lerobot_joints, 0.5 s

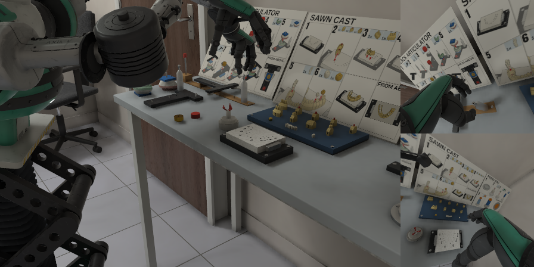R joints 100 20 -69 95 -124 99 -114, 550 7 240, 0 0 -100, 100 0 0, 96, tips 15 -12 123, 21 106 124, 4 106 125, -13 107 122, -28 104 102. L joints -46 139 41 88 79 -67 96, 620 326 112, -1 -1 -100, -64 -76 1, 35, tips 15 -21 124, 23 -72 125, 6 -71 125, -10 -40 66, -22 -40 59. Torso joints 209. Base. Camera 400 -904 428, 5 92 -39, 100 -8 -5
{"right_j1.pos": 99.9, "right_j2.pos": 20.2, "right_j3.pos": -68.8, "right_j4.pos": 95.4, "right_j5.pos": -123.8, "right_j6.pos": 98.6, "right_j7.pos": -114.0, "right_grip.pos": 100, "right_thumb_x.pos": 15.0, "right_thumb_y.pos": -12.0, "right_thumb_z.pos": 123.1, "right_index_x.pos": 21.1, "right_index_y.pos": 105.6, "right_index_z.pos": 124.2, "right_middle_x.pos": 4.0, "right_middle_y.pos": 106.3, "right_middle_z.pos": 125.3, "right_ring_x.pos": -12.5, "right_ring_y.pos": 106.7, "right_ring_z.pos": 121.6, "right_little_x.pos": -28.1, "right_little_y.pos": 104.4, "right_little_z.pos": 102.2, "left_j1.pos": -46.2, "left_j2.pos": 139.5, "left_j3.pos": 41.2, "left_j4.pos": 88.4, "left_j5.pos": 79.0, "left_j6.pos": -67.5, "left_j7.pos": 96.4, "left_grip.pos": 37, "left_thumb_x.pos": 14.9, "left_thumb_y.pos": -21.3, "left_thumb_z.pos": 124.0, "left_index_x.pos": 23.5, "left_index_y.pos": -71.5, "left_index_z.pos": 125.3, "left_middle_x.pos": 5.8, "left_middle_y.pos": -71.3, "left_middle_z.pos": 125.0, "left_ring_x.pos": -10.1, "left_ring_y.pos": -40.1, "left_ring_z.pos": 65.7, "left_little_x.pos": -21.7, "left_little_y.pos": -39.5, "left_little_z.pos": 59.3, "t1.pos": 208.8, "forward.pos": 0.0, "left.pos": 0.0, "turn_left.pos": 0.0}

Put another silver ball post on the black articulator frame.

{"right_j1.pos": 99.9, "right_j2.pos": 20.2, "right_j3.pos": -68.8, "right_j4.pos": 95.3, "right_j5.pos": -123.8, "right_j6.pos": 98.5, "right_j7.pos": -114.0, "right_grip.pos": 100, "right_thumb_x.pos": 14.9, "right_thumb_y.pos": -12.0, "right_thumb_z.pos": 123.1, "right_index_x.pos": 21.1, "right_index_y.pos": 105.6, "right_index_z.pos": 124.3, "right_middle_x.pos": 3.9, "right_middle_y.pos": 106.3, "right_middle_z.pos": 125.3, "right_ring_x.pos": -12.6, "right_ring_y.pos": 106.7, "right_ring_z.pos": 121.6, "right_little_x.pos": -28.2, "right_little_y.pos": 104.3, "right_little_z.pos": 102.2, "left_j1.pos": -47.6, "left_j2.pos": 140.1, "left_j3.pos": 40.7, "left_j4.pos": 88.4, "left_j5.pos": 78.0, "left_j6.pos": -66.3, "left_j7.pos": 98.1, "left_grip.pos": 37, "left_thumb_x.pos": 14.8, "left_thumb_y.pos": -21.4, "left_thumb_z.pos": 123.9, "left_index_x.pos": 23.5, "left_index_y.pos": -71.5, "left_index_z.pos": 125.3, "left_middle_x.pos": 5.8, "left_middle_y.pos": -71.4, "left_middle_z.pos": 125.0, "left_ring_x.pos": -10.1, "left_ring_y.pos": -40.1, "left_ring_z.pos": 65.7, "left_little_x.pos": -21.5, "left_little_y.pos": -39.5, "left_little_z.pos": 58.7, "t1.pos": 208.8, "forward.pos": 0.0, "left.pos": 0.0, "turn_left.pos": 0.0}
